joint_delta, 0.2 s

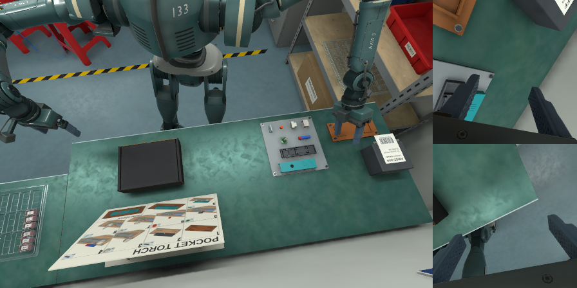R joints 66 78 -67 116 85 -91 37, 381 -362 175, 1 0 -100, 1 -100 0, 109. L joints 24 121 -80 108 11 -2 -159, 268 639 131, 54 24 -81, 68 44 59, 66. Torso joints 429. Base. Camera 608 215 819, -35 -5 -94, -12 99 -1

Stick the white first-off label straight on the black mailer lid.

R498500499500498502500500 L656481378390357602526500 T502 B500500500
